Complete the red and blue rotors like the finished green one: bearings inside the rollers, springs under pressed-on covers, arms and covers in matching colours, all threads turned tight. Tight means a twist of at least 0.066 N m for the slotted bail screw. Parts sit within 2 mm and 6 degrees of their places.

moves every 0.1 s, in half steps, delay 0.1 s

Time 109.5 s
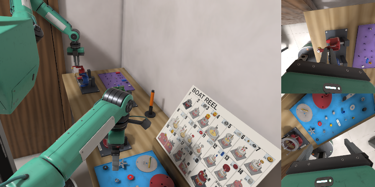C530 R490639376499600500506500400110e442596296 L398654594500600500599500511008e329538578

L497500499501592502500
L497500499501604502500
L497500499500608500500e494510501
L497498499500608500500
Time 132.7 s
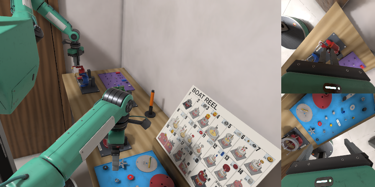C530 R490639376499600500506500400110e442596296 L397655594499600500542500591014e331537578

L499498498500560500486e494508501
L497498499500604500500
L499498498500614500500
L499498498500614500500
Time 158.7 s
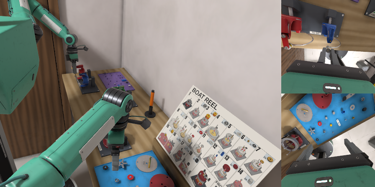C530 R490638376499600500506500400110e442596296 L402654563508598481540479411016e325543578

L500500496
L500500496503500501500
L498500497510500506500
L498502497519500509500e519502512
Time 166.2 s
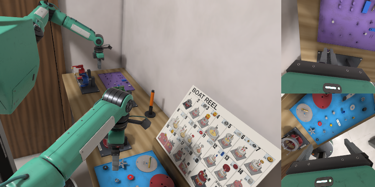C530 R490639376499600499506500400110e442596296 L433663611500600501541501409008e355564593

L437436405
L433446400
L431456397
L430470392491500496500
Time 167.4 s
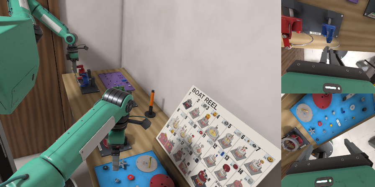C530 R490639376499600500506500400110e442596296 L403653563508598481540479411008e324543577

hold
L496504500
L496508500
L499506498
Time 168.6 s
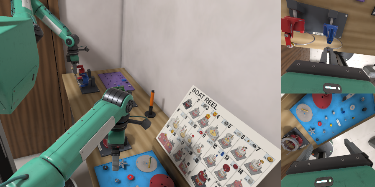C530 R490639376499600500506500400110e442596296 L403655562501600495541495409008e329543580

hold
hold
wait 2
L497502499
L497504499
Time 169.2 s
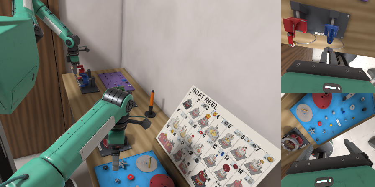C530 R490639376499600500506500400110e442596296 L403655562499600500541500409008e332543581

L497508499
L497510499
L497510499
L497508499
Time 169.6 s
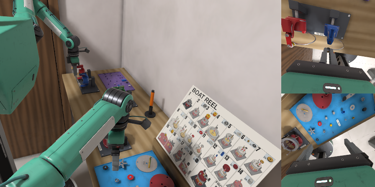C530 R490639376499600500506500400110e442596296 L403657562500600500541500409008e333544582

L497506499502500499510
L497502499502500499507
hold
hold
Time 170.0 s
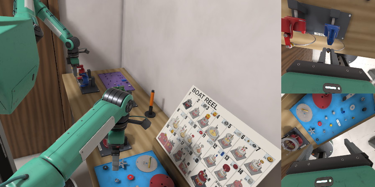C530 R490638376499600500506500400110e442596296 L403658562500600500541500409015e333544582

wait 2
L499482498
L502466499500500500506e482494489
L513458502
L534462506
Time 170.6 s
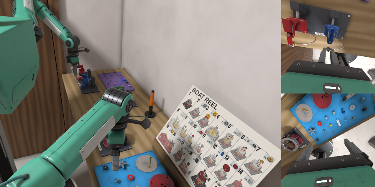C530 R490639376499600499506500400110e442596296 L403655562500600500541500409022e331543581

L568472514
L600484520
L618500524
L623514523
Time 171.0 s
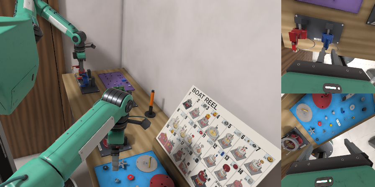C530 R490638375499600500506500400110e442596296 L416649565500600500541500409021e338549585

L619532521
L614546521
L610556522
L611560523
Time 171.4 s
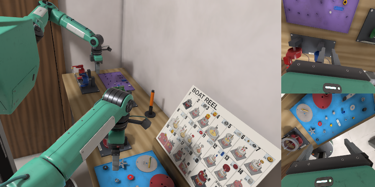C530 R490639376499600499506500400110e442596296 L438654569499600500541500409021e358566594

L610560522
L610562522e600582493
L607560521
L601554522
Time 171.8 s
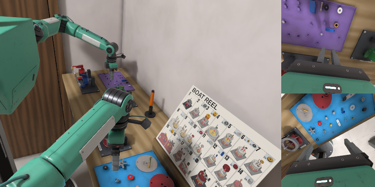C530 R490638376499600499506500400110e442596296 L464668575499600500541500409021e378584594

L579544516
L553528511
L525514506
L506502503
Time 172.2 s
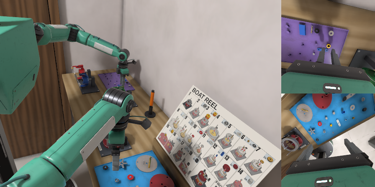C530 R490639376499600499506500400110e442596296 L482678578499600500541500409021e393595590

hold
hold
L497512499
L498524501
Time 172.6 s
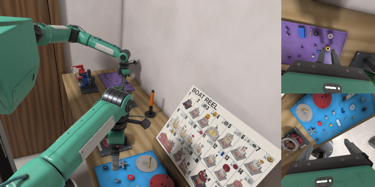C530 R490638376499600500506500400110e442596296 L483678578500600500541501409021e394596590

L497526499
L497520499
L497510499
hold
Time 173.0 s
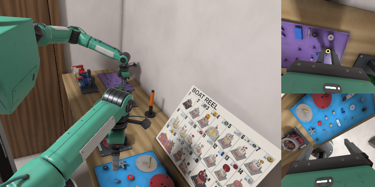C530 R490639376499600500506500400110e442596296 L483683579500600500541501409021e395598589

hold
L499498498500500500479
hold
hold
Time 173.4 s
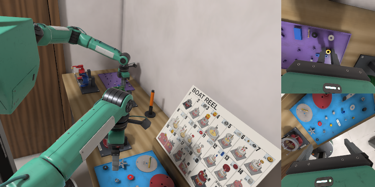C530 R490639376499600500506500400110e442596296 L483684579500600500540501409014e395598589

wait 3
L497482499
L497468499
L495460499
L486460496
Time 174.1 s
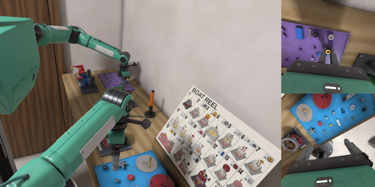C530 R490639376499600500506500400110e442596296 L483681579500600500540501409014e395597590

L463460492
L439458487
L412450484
L397442482
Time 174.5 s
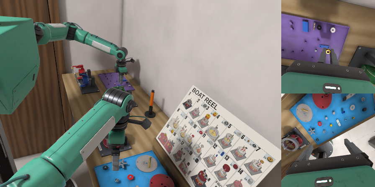C530 R490639376499600500506500400110e442596296 L476673577500600501540501409014e388591592

L388440479
L385440477
L387440478
L387442478e410422488
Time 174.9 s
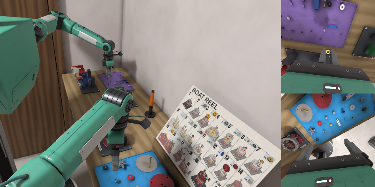C530 R490638376499600500506500400110e442596296 L454661574500600501541501409014e368575595

L385444477e400422480
L382450476495500499500
L378466474488500495500
L377486472483500494500
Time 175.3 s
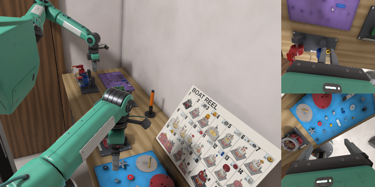C530 R490638376499600500506500400110e442596296 L431650569501600500541500409014e347558591

L384504473479500492500e402436444
L403514476476500491500e420460450
L433522484482500492500
L463524492491500496500
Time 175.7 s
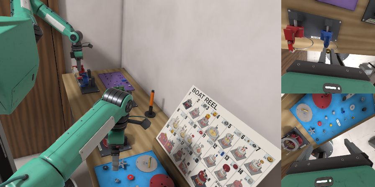C530 R490638376499600500506500400110e442596296 L407650564507599485540484410014e327544579

L484516496
hold
hold
hold
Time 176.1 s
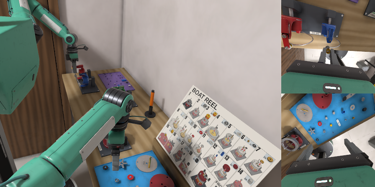C530 R490639376499600500506500400110e442596296 L403654563508598481540479411014e325543577

L499506498
L499512498
L500512500
L498508501
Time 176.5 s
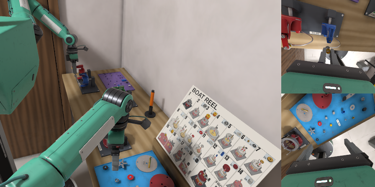C530 R490638376499600500506500400110e442596296 L402655562508598481540479411014e325543578

L499504498
hold
L500500496
L500500496501500502500
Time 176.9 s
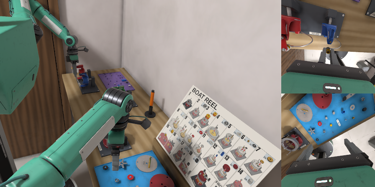C530 R490639376499600500506500400110e442596296 L403656562508598481540480411014e326544579

L498500497510500506500
L496498498519500509500
L497500499525500511500
L497500499525500511500
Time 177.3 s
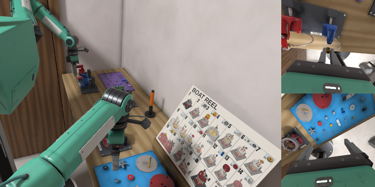C530 R490638376499600499506500400110e442596296 L403657562505599488540487409014e329543580

L498498501516500507500
hold
L497498499502500499500
hold
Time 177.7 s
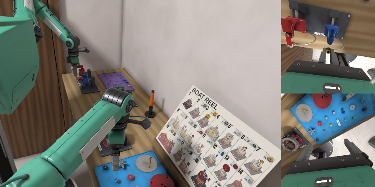C530 R490639376499600500506500400110e442596296 L403657562499600500541500409014e333544582

hold
hold
hold
hold
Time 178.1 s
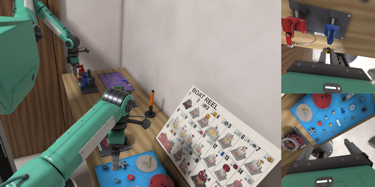C530 R490639376499600500506500400110e442596296 L403657562500600500541500409014e333544582

L497502499
L497506499
L499508498
L499506498500500500510
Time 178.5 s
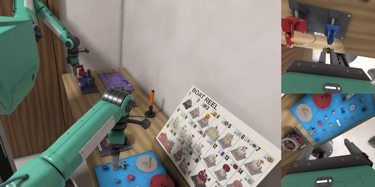C530 R490639376499600500506500400110e442596296 L403657562500600500541500409014e333544582

L497502499500500500509
L497500499
hold
hold
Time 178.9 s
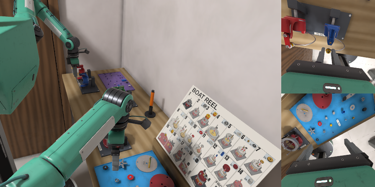C530 R490639376499600500506500400110e442596296 L403659562500600500541500409023e334544582

hold
L499482498
L502464499e482494489
L510456501e483496491
L526460505e498506501
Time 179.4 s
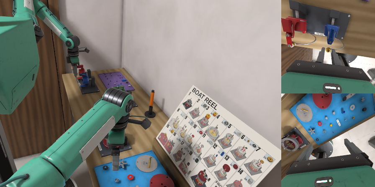C530 R490639376499600499506500400110e442596296 L403655562500600500541500409023e332543581

L561472513e529530522
L594482522e558554540
L615496526e582570549
L621508529e593578548
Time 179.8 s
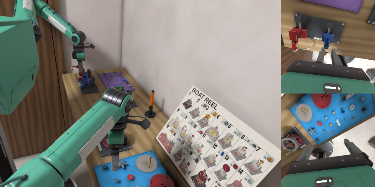C530 R490639375499600500506500400110e442596296 L415649565500600500541500409023e336548585

L617524526
L615536526
L614546524
L612550525
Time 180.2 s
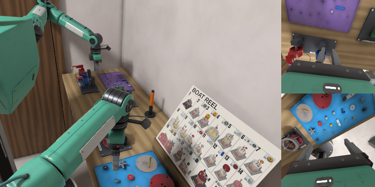C530 R490639376499600499506500400110e442596296 L440654571499600500541500409023e356565593

L610550526
L610550526
L613550527
L612550525
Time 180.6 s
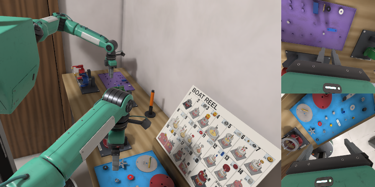C530 R490639376499600499506500400110e442596296 L463664576499600500541500409023e376582595

L607550525
L600544525e595556468
L578534519e578536471
L555522514e558526476
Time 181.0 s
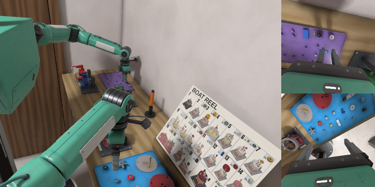C530 R490639376499600499506500400110e442596296 L486675582499600499541500409023e396596589

L526510508
hold
hold
hold
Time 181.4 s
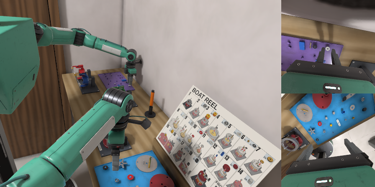C530 R490638376499600500506500400110e442596296 L494678583499600500541500409023e404600586

L498508501
L498518501
L498520501
L498512501
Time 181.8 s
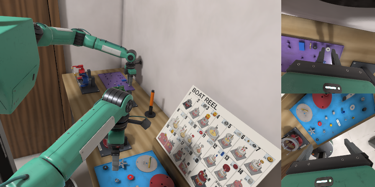C530 R490639376499600500506500400110e442596296 L494680584500600500541500409023e404600586

L499504498
hold
hold
L497498499500500500477
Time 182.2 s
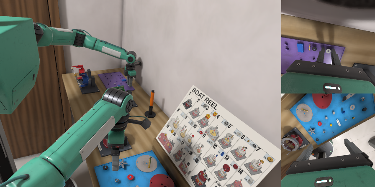C530 R490639376499600500506500400110e442596296 L494682584500600500541500409023e404601586

hold
hold
hold
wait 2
L499482498
